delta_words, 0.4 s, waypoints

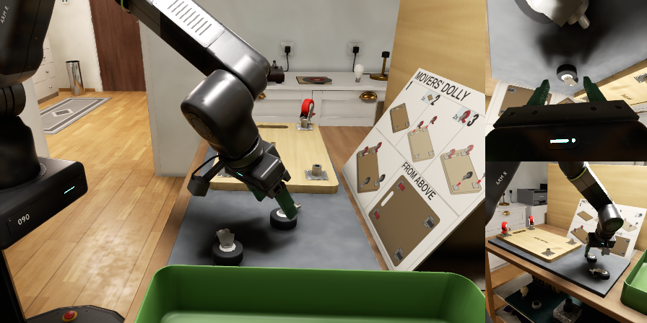R 56 321 559, 42 85 33, -62 0 79, 68. Camera 400, 0 40 92, 100 0 0

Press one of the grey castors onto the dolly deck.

R right 8 down 21 away 9
